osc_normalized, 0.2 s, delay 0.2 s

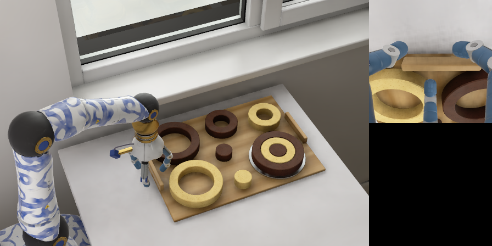R 390 48 54, 0 0 -100, 67 74 1, 61, tips 0 -39 146, 33 19 147, -33 19 147. Base. Camera -134 -906 1379, 39 57 -72, 82 -57 -1

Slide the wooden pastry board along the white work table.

[-0.042, 0.010, -0.046, 0.000, 0.000, 0.000, 0.14, 0.000, 0.000, 0.000, 0.000, 0.000, 0.000, 0.000, 0.000, 0.000, 0.000, 0.000, 0.000]
